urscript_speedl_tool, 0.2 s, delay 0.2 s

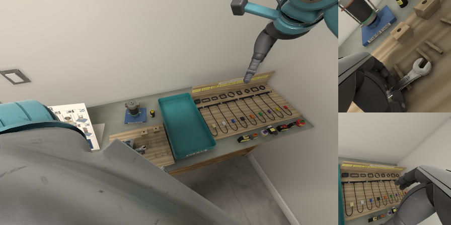R 225 204 310, 0 100 0, 55 0 84, 96, tips 15 -12 123, 21 106 124, 4 106 125. L -215 772 293, 4 99 -13, 27 -14 -95, 3, tips 18 -33 106, 18 -59 108, 6 -43 74. Base. Camera 781, 0 79 61, 100 0 0

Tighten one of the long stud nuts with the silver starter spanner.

speedl(in_tool([0.000, 0.000, 0.000, 0.00, 0.00, 0.00]), a=5) # right
rq_move(0) # right
set_thumb([0.000, 0.000, 0.000]) # right
set_index([0.000, 0.000, 0.000]) # right
set_middle([0.000, 0.000, 0.000]) # right
speedl(in_tool([0.000, 0.000, 0.000, 0.00, 0.00, 0.00]), a=5) # left
rq_move(255) # left
set_thumb([0.005, -0.026, -0.016]) # left
set_index([0.005, 0.020, -0.019]) # left
set_middle([0.000, 0.000, -0.016]) # left
set_base([0.000, 0.000, 0.00])
